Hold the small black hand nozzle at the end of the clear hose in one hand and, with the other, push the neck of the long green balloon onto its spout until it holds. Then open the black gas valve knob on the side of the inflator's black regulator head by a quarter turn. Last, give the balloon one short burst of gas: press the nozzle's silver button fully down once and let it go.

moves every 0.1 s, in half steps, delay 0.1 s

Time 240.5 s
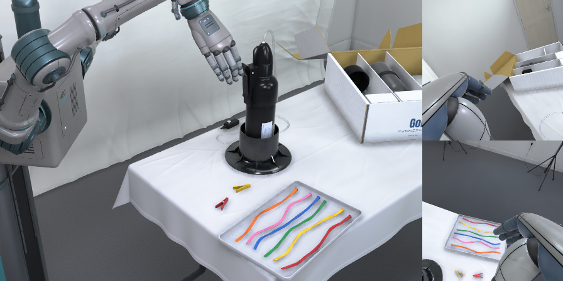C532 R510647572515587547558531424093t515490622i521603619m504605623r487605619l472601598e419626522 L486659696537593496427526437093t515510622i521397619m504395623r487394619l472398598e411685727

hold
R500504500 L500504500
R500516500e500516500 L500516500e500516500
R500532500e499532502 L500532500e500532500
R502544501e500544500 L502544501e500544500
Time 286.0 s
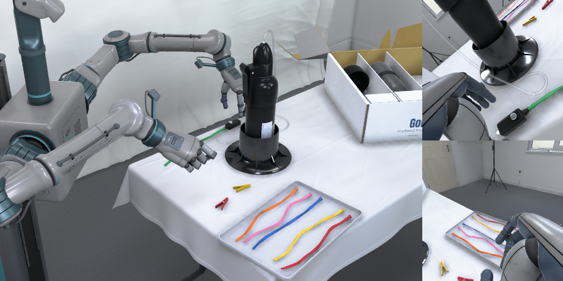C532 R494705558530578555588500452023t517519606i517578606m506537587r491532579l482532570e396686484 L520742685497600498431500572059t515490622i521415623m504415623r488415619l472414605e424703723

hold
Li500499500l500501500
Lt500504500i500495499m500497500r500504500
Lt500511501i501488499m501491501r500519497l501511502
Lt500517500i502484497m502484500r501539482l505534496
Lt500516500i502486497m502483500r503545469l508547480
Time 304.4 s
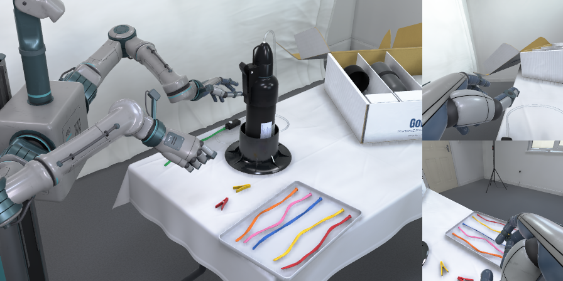C532 R494705558530578555588500452023t517519606i517578606m506537587r491532579l482532570e396686484 L517732681563576514475537410039t568432602i527376608m506380620r482422618l473445598e429697721

Lt489482485i500495495m499493494l495472485
Lt495499500i495511509m499511510r501494495l500489491
Lt497516510i491540524m498546524r502523514l502505504
Lt488531514i491570524m500589508r505571515l507539516
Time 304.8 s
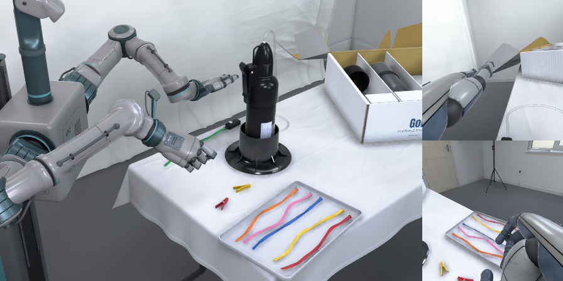C532 R494705558530578555588500452023t517519606i517578606m506537587r491532579l482532570e396686484 L517732681563576514475537410021t558397574i526365598m504356603r482364599l459385587e428697721

Lt476543507i496572512m502593482r508595490l515571504
Lt470542496i500550500m503564470r507578470l518572482
Lt477530494l509548473
Lt487517497m501507491l507519478
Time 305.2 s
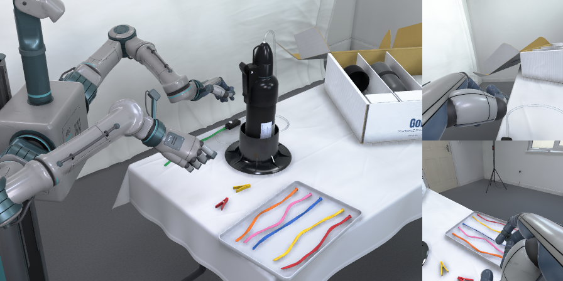C532 R494705558530578555588500452023t517519606i517578606m506537587r491532579l482532570e396686484 L517732681563576514475537410000t531443584i518445621m506458597r490461593l473458588e429697721

Lt495505498i500503499m500504492r501504492l506504492
L500508500t497503498i500504499r501503493l502501495
L501528498m500502495r501502494
L501548496i500502500
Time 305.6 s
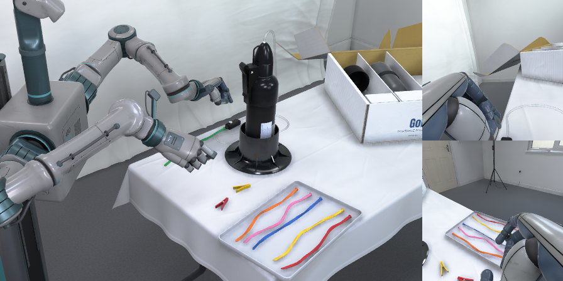C532 R494705558530578555588500452023t517519606i517578606m506537587r491532579l482532570e396686484 L517733681563576514475537410000t522454581i518450619m506463588r491468580l480467573e429698720

L501554496i500499500
L501548496
L501528498
hold
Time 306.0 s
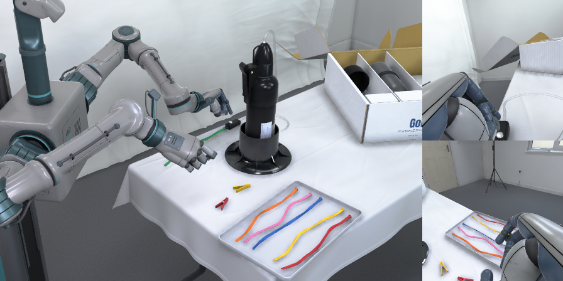C532 R494705558530578555588500452023t517519606i517578606m506537587r491532579l482532570e396686484 L517743680563576514475537410000t521455580i518450619m506463587r492468578l480467572e432698719

L498500499
hold
hold
L501504498
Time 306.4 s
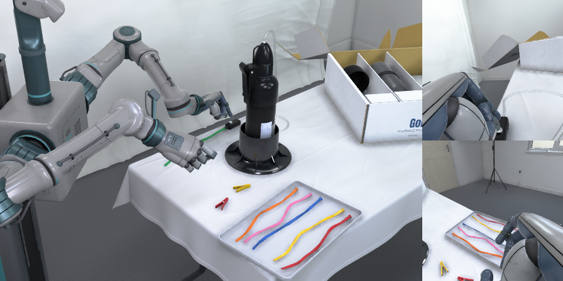C532 R494705558530578555588500452023t517519606i517578606m506537587r491532579l482532570e396686484 L517744680563576514475537410000t521455580i518450619m506463587r492468578l480467572e432698719

L499510496
L499512496
L501510498
L500510500
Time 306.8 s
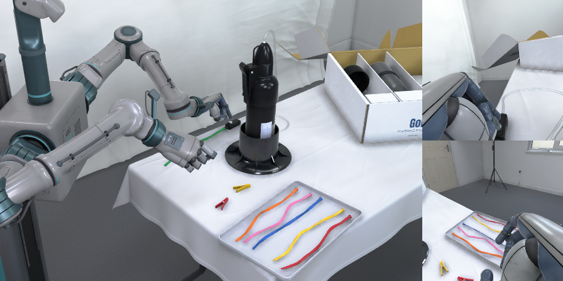C532 R494705558530578555588500452023t517519606i517578606m506537587r491532579l482532570e396686484 L517746680563576514475537410000t521455580i518450619m506463587r492468578l480467572e433698719

L500512500
L500512500
L500510500
L500510500
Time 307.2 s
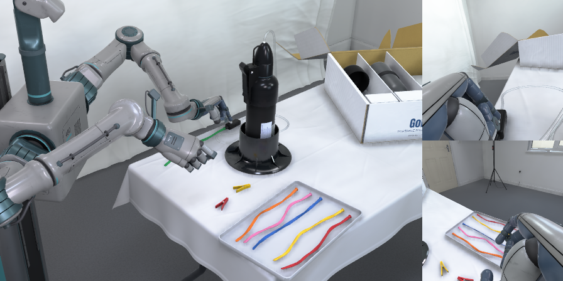C532 R494705558530578555588500452023t517519606i517578606m506537587r491532579l482532570e396686484 L517748680563576514475537410000t521455580i518450619m506463587r492468578l480467572e434698718

L500510500
L500512500
L500514500
L500502500i500502499
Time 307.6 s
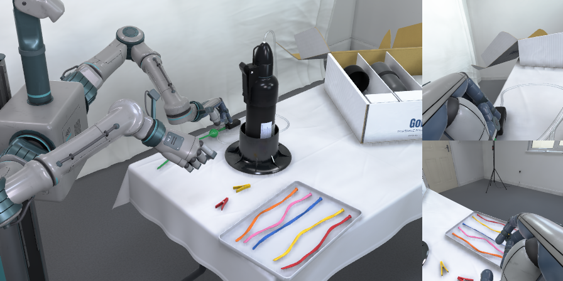C532 R494705558530578555588500452023t517519606i517578606m506537587r491532579l482532570e396686484 L517749679563576514475537410000t521455580i518449620m506463587r492468578l480467572e434698718

hold
hold
hold
Li500503499
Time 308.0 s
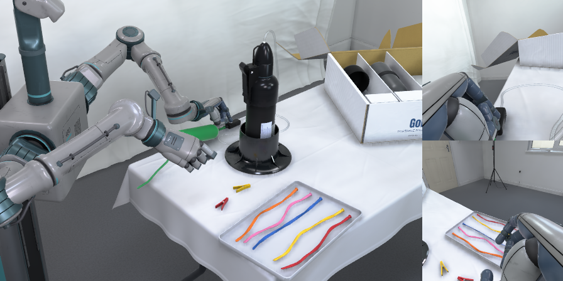C532 R494705558530578555588500452023t517519606i517578606m506537587r491532579l482532570e396686484 L517749679563576514475537410000t522455580i517449620m506463587r492468578l480467572e434698718

hold
L499504502t499500500i500504499
L499494502i501505499
L500480500502500501500
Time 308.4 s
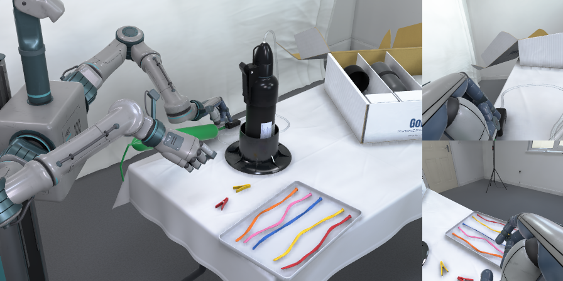C532 R494705558530578555588500452023t517519606i517578606m506537587r491532579l482532570e396686484 L517748680563576514475536410000t521455580i518450619m506463587r492468578l480467572e434698718

L500460500i500502499
L500448500i500499500
L498462499i500498501
hold
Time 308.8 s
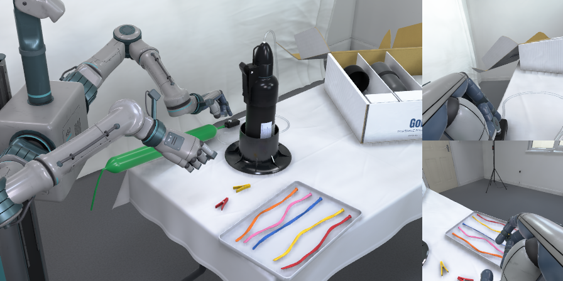C532 R494705558530578555588500452023t517519606i517578606m506537587r491532579l482532570e396686484 L517741680563577514475537410000t521455580i518452619m506463587r492468578l480467572e432696719

Li500499500
L502500501
hold
hold
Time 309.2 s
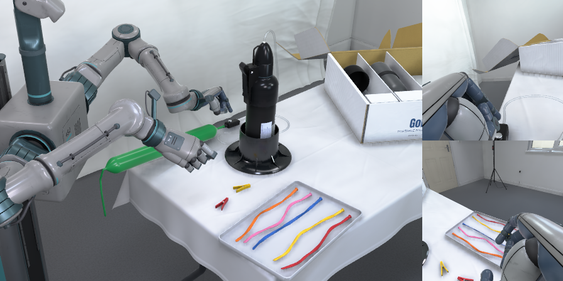C532 R494705558530578555588500452023t517519606i517578606m506537587r491532579l482532570e396686484 L517739680563576514475537410000t521455580i518451619m506463587r492468578l480467572e431696719

L492480508
L477448523
L468428535
L467426537
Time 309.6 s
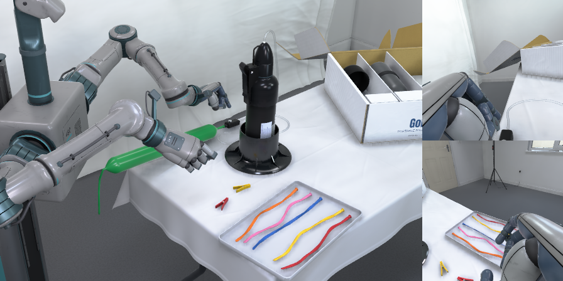C532 R494705558530578555588500452023t517519606i517578606m506537587r491532579l482532570e396686484 L514732683563576514475537410000t521455580i518451619m506463587r492468578l480467572e424701723

L468424535
L468424535
L476446527
L489474511
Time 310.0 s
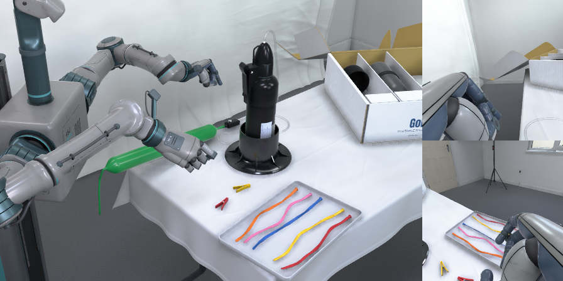C532 R494705558530578555588500452023t517519606i517578606m506537587r491532579l482532570e396687484 L507716690563576514475537410000t521455580i518451619m506463587r492468578l480467572e416713726

L499496502
hold
L500502500500500500500
hold
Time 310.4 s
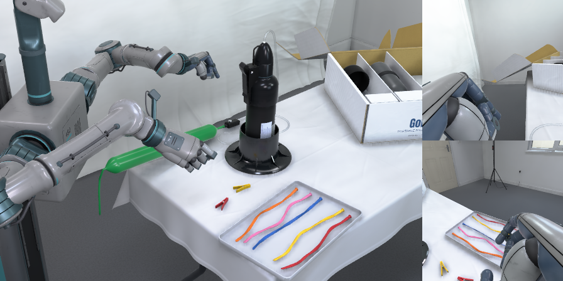C532 R494705558530578555588500452023t517519606i517578606m506537587r491532579l482532570e396686484 L506715691563576514475537410000t521455580i518451619m506463587r492468578l480467572e416713726

Li500499500
Lt499500506i499490503m500498505r500500501
Lt497512528i499473504m499487520r498495517l500499506
Lt495536540i501456501m498458534r496473538l497487524
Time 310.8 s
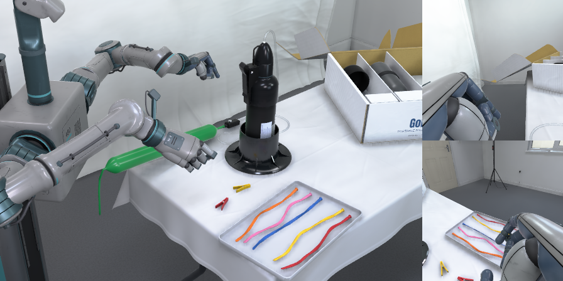C532 R494705558530578555588500452023t517519606i517578606m506537587r491532579l482532570e396686484 L506715691563576514475537410000t521455583i518445621m506463589r492468579l480467572e416713726

Lt494548535i503458498m498439530r496447541l493457533
Lt496546517i504474497m499453517r498435525l491440523
Li503486496m500474503r499452507l496449507
Lm500486499r501478499l498468494
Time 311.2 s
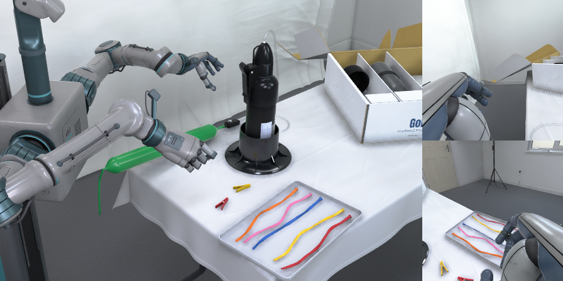C532 R494705558530578555588500452023t517519606i517578606m506537587r491532579l482532570e396686484 L506715691563576514475537410089t515506623i521400620m504405624r487405622l472413605e416713726

Lm500490499r500490497l501489496
Ri499501500 Lr500494498l500493496
Rt516508504i499509503m500504507r500500501
Rt540527501i501529506m498529530r498510519l499503507
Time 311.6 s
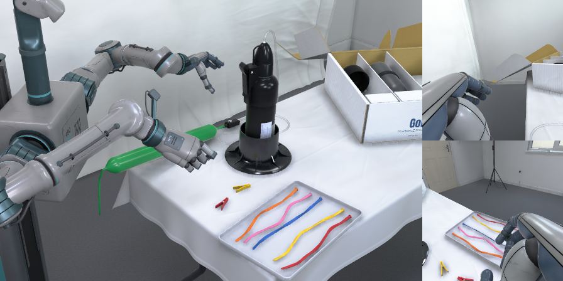C532 R494705558530578555588500452024t517519606i516578606m506537587r491532579l482532570e396686484 L506715691563576514475537410093t515510622i521396619m504395623r488395620l472401600e416713726

Rt550547489i506550496m497576533r493551539l491522527
Rt538561474i507551485m498601507r492588527l481559528
Rt507561467i508534482m500581488r493596497l478576509
Rt489544473i506514489r497566478l485564489
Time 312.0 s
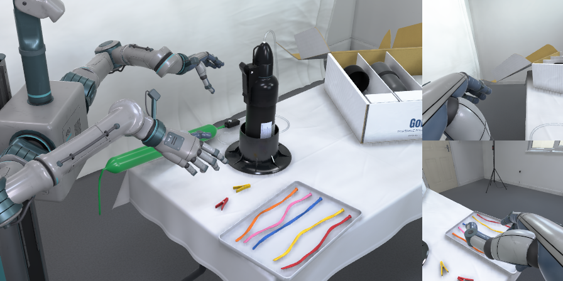C532 R494705558530578555588500452041t572570594i521631601m503620618r484594618l469567602e396686484 L506715691563576514475537410093t515510622i521396619m504395623r488394619l472399599e416713726

Rt488523485i504504496l492532484
Rt493504499i498490511m500494504r500506494l499510492
Rt495485511i492461526m500462518r501479515l501495504
Rt486470515i492431527m500415507r504430520l506467516
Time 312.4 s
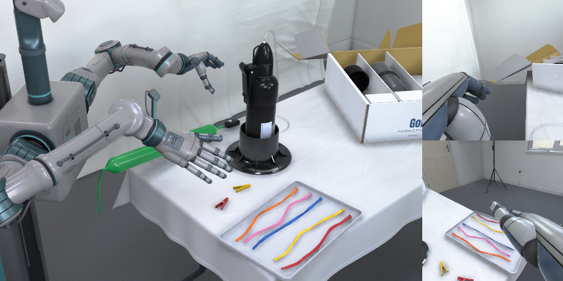C532 R494705558530578555588500452021t560601576i524634600m504639607r483638596l458615587e396686484 L506715691563576514475537410093t515510622i521396619m504395623r488394619l472399599e416713726

Rt474458508i495426515m502409484r507405496l516431504
Rt467456495i499451502m503432466r508416467l519428483
Rt477470493i500478497m503470471l510450473
Rl506481479
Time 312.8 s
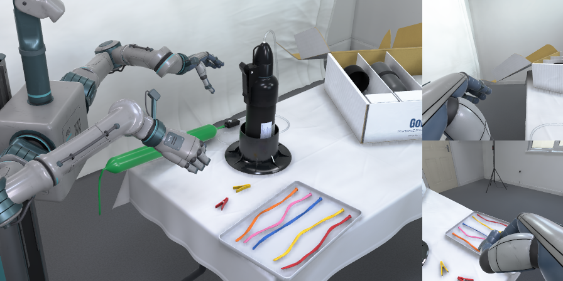C532 R494705558530578555588500452000t531556585i517557621m506542596r490539593l473542589e396686484 L506715691563576514475537410093t515510622i521396619m504395623r488394619l472399599e416713726

Rm500496495r500497492l506495489
R502502499498500499500t497497498i501493498r500499497l502498494
R512506493492498498500i501492498
R524512488485494496500m500500499
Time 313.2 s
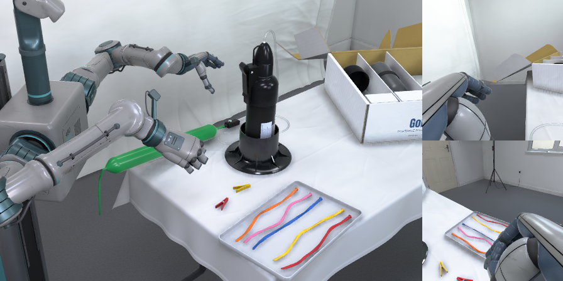C532 R495706557530580553588498453000t522545580i518550619m506536587r491532578l480532572e396686484 L506715691563576514475537410093t515510622i521396619m504395623r488394619l472399599e416713726

R538520482477492494500i500499500
R546526475470490490500
R549526474468490489500
R549526474468490489500i500501500
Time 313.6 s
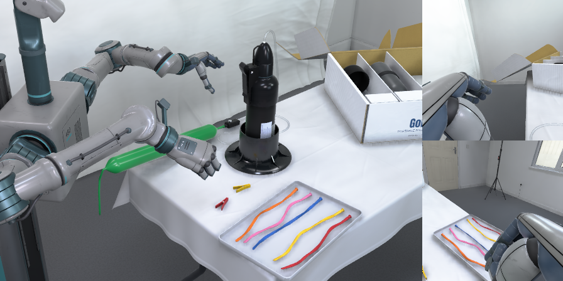C532 R505711552532587538591484461000t522545580i518549619m506536587r491531578l480532571e400683486 L506715691563576514475537410093t515510622i521396619m504395623r488394619l472399599e416713726

R551528475468490489500
R551528475468490489500
R548528476470490490500
R546528475468490489500
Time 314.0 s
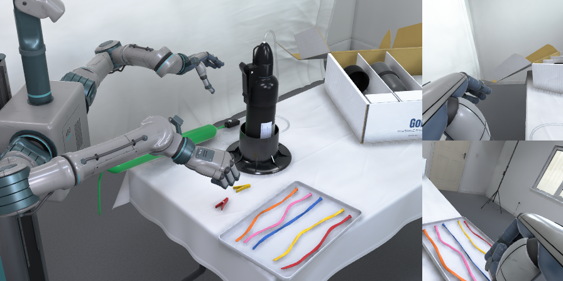C532 R515716546536591521591470472000t522545580i518550619m506536587r491531578l480532571e405681488 L506715691563576514475537410093t515510622i521396619m504395623r488394619l472399599e416713726

R547526473468490489500
R548528476470490490500
R550534478474490491500
R548540482479492492500
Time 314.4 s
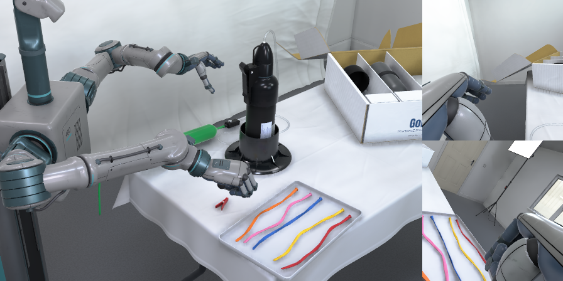C532 R525722540541591503590459488000t522545580i518550619m506536587r491531578l480532571e411679491 L506715691563576514475537410093t515510622i521396619m504395623r488394619l472399599e416713726

R547546486489496495500
R546548490496500499500
R539544494e537520510
R528530497
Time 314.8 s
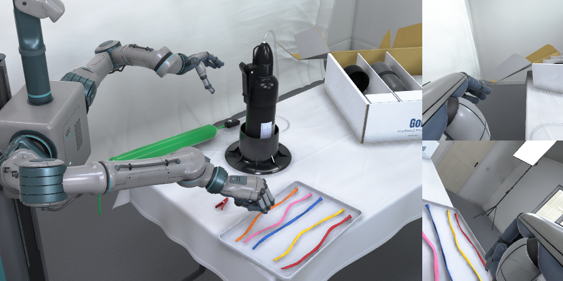C532 R536732537543590497590457493000t522545580i518550619m506536587r491531578l480532571e419681494 L506715691563576514475537410093t515510622i521396619m504395623r488394619l472399599e416713726

R513516497
hold
hold
hold
R501502502
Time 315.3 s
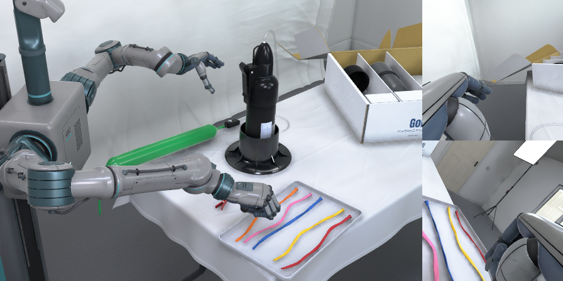C532 R538735537543590497590456493000t522545580i518550619m506536587r491531578l480532571e423683495 L506715691563576514475537410093t515510622i521396619m504395623r488394619l472399599e416713726

R508514515
R515526527
R518534534
R518534534
